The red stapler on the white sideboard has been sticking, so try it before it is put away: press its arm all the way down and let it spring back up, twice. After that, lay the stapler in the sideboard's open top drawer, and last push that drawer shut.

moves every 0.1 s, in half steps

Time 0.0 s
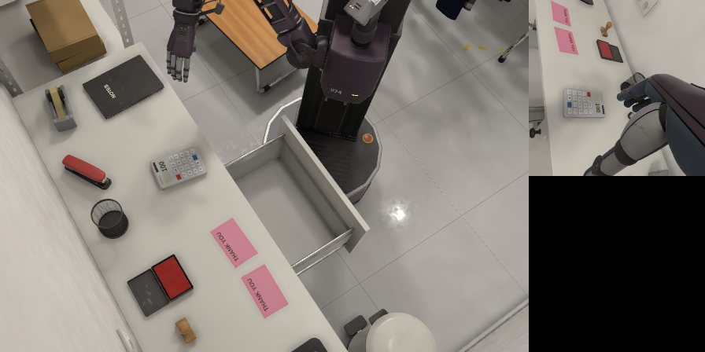C565 R466780461500600500479500402080t513490603i518589604m503590605r489590602l476588586e503762535

R502500498
R500500500
R492502501494500499500
R475504504484500499500e485520516
R456510507472498497500e477536526
R438516507460500497500e468550533
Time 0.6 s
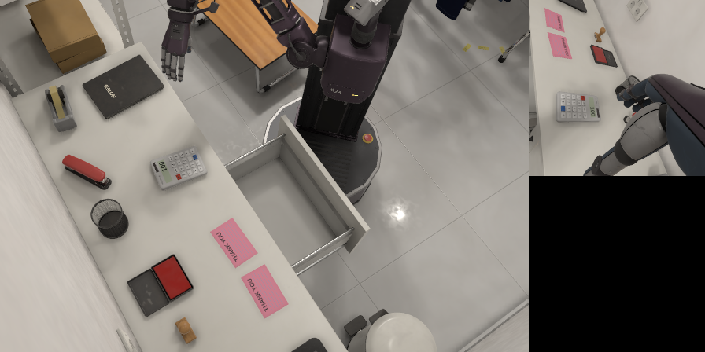C565 R462781462500600493479493402080t513490603i518589604m503590605r489590602l476588586e500766538

R422524507452502498500e459568535
R408532504445504500500e453582534
R397542496441508502500e448596527
R389554485438514503500e445606515
R386568470440518506500e441614498
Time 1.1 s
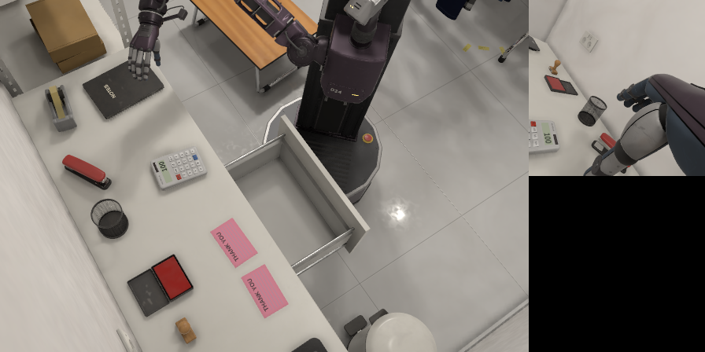C565 R437790460500583445475447419080t513490603i518589604m503590605r489590602l476588586e488787545

R389578450446524507500e443614478
R399584427452528506500e445608456
R413586405462532508500e452600439
R431580386474534510500e453584419
R449568373486534512500
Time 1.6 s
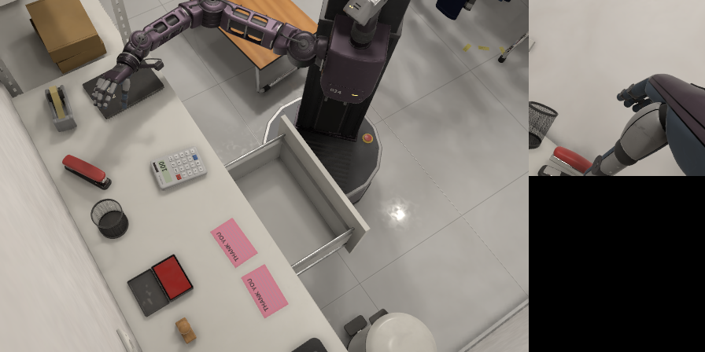C565 R412809441480557420464420452080t513490603i518589604m503590605r489590602l476588586e475812533

R470550369496532513500
R486530372503532515500
R498510382509530518500
R506492395513528519500
R513476413515524519500
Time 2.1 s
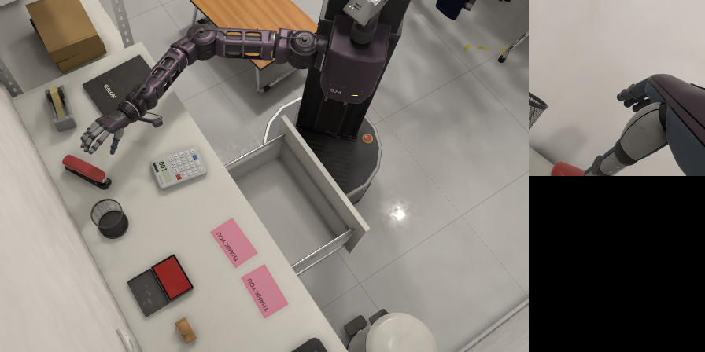C565 R408815411453554430464416460080t513490603i518589604m503590605r489590602l476588586e471818508

R514470433515522519500
R513466449513518517500
R512470468510514512500e507468463
R510478479506510509500e506460479
R505484493503506507500e504470490
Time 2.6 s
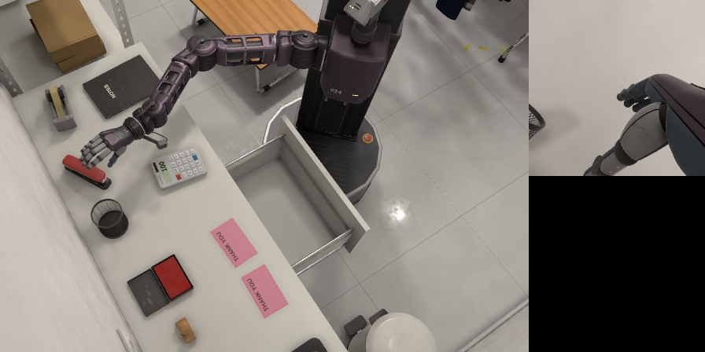C565 R410809399438553443468416456080t513490603i518589604m503590605r489590602l476588586e472812496

R502494498
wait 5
R504498501
hold
hold
hold
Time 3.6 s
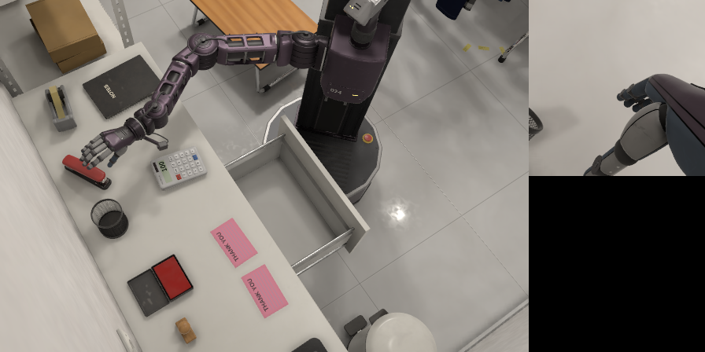C565 R410808399436553444469416456080t513490603i518589604m503590605r489590602l476588586e472811496

R502500502505498495500t500510501i500490501m500489500r500489500l500492504
R502504502512498492500t500512501i500488501m500488500r500488500l500491504
R499510504519496485500t500507501i500494501m500489500r500489500l500492504
R497516504526496480500t500504500i500496500l500499501
R495518505529494475500t500505500m500499500l501499501
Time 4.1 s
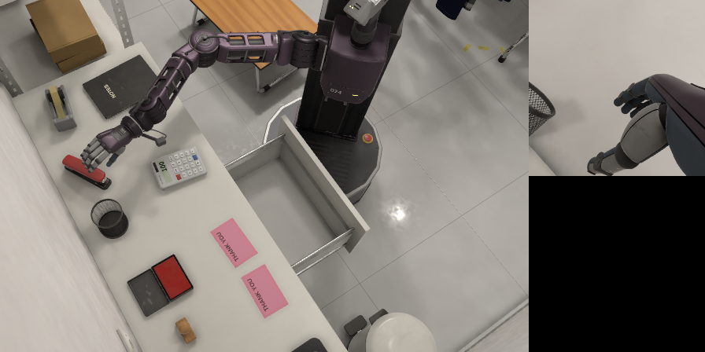C565 R410811400443565449463425446066t513499605i518579606m503577605r490577602l476580590e472807495

R493520505531494475500t500517500i500491500m500497500e511472473
R492524509531494475500t500505500i500499500m500498500e508486465
R492536511533494473500t500497500m500499500
R487548514529492475500m500501500
R484556520524492478500
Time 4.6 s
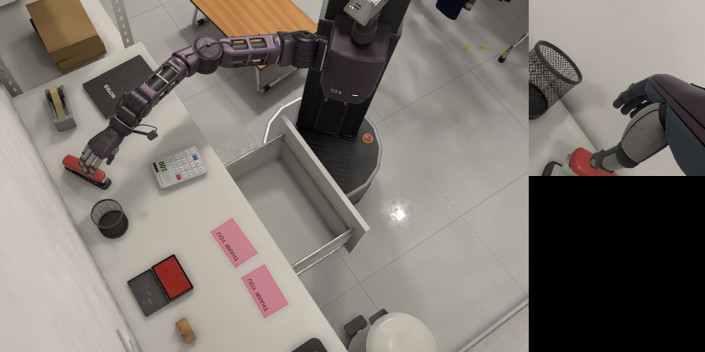C565 R407821403464588469452454426060t513504605i518576606m503576605r490577602l477579590e475802486

R484554524517496487500
R488542520
R496522513
hold
hold
